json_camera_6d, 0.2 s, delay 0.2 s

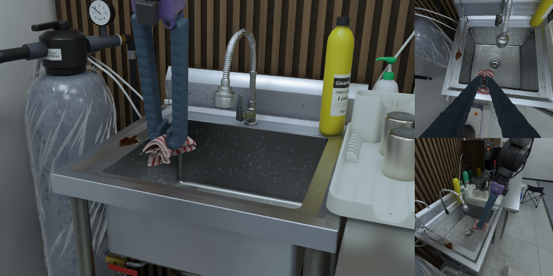R -81 -9 941, 0 77 64, 92 25 -30, 7. Camera 658, 0 -93 -36
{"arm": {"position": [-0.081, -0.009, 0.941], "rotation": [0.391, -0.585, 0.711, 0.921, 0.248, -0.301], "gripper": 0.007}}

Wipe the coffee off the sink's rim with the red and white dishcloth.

{"arm": {"position": [-0.155, -0.021, 1.001], "rotation": [0.348, -0.594, 0.725, 0.936, 0.267, -0.231], "gripper": 0.005}}
